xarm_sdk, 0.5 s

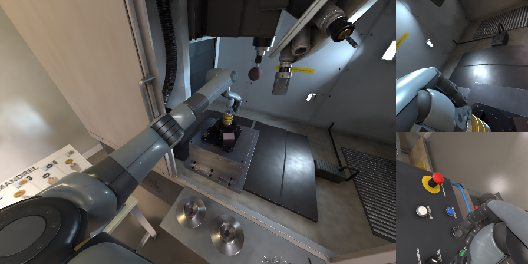R 133 -819 438, 98 -3 -19, -16 -64 -75, 27, tips 16 25 124, 25 68 125, 6 68 125, -14 68 121. L 777 66 413, 0 -1 -100, -66 75 -1, 0, tips 25 -49 119, 24 -58 125, 6 -63 124, -14 -60 120. Base. Head 20 40. Camera 132 25 796, 72 27 -64, 34 -94 0
right.set_servo_cartesian([132.8, -818.5, 438.3, -104.3, -39.0, -82.4])
right.set_gripper_position(236)
right.move_thumb(16.3, 25.0, 123.6)
right.move_index(25.4, 68.0, 124.8)
right.move_middle(5.6, 68.3, 124.8)
right.move_ring(-14.5, 68.5, 121.3)
left.set_servo_cartesian([777.1, 65.5, 413.0, -179.5, -0.2, -138.4])
left.set_gripper_position(0)
left.move_thumb(25.0, -49.3, 118.8)
left.move_index(24.5, -58.3, 125.2)
left.move_middle(5.6, -63.3, 123.7)
left.move_ring(-13.7, -59.6, 120.4)
base.move(0.0, 0.0, 0.0)
head.move(20.1, 40.0)

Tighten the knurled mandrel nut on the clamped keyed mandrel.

right.set_servo_cartesian([130.5, -815.0, 441.3, -104.2, -39.2, -82.5])
right.move_thumb(16.5, 25.0, 123.6)
right.move_index(25.4, 68.1, 124.8)
right.move_ring(-14.3, 68.4, 121.4)
left.set_servo_cartesian([776.2, 74.1, 414.2, -179.8, -0.1, -137.9])
left.set_gripper_position(549)
left.move_thumb(12.9, 1.3, 122.0)
left.move_index(26.5, -80.0, 125.0)
left.move_middle(5.6, -80.2, 124.9)
left.move_ring(-15.8, -79.6, 120.7)
base.move(-0.1, 0.0, 0.2)
head.move(20.0, 40.0)
